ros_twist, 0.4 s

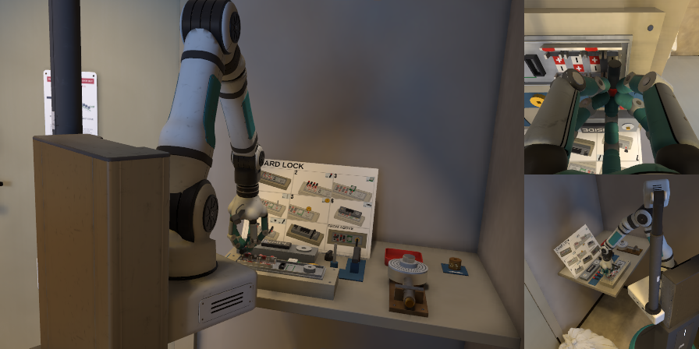R 448 226 88, 12 8 -99, 39 91 12, 10, tips 0 -17 144, 18 -1 144, 8 9 141, -7 9 142, -9 -5 141. Base. Camera -437 -701 528, 70 69 -19, 71 -70 5

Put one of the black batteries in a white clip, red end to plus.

twist: {linear: {x: -0.001, y: -0.001, z: -0.004}, angular: {x: 0.00, y: 0.00, z: 0.02}}
gripper: {position: 0.014}
thumb: {thumb_x: 0.000, thumb_y: -0.001, thumb_z: 0.000}
index: {index_x: 0.004, index_y: -0.001, index_z: 0.001}
middle: {middle_x: -0.001, middle_y: 0.001, middle_z: 0.000}
ring: {ring_x: 0.002, ring_y: 0.002, ring_z: 0.001}
little: {little_x: -0.002, little_y: 0.000, little_z: 0.000}
cmd_vel: {linear: {x: 0.000, y: 0.000}, angular: {z: 0.000}}
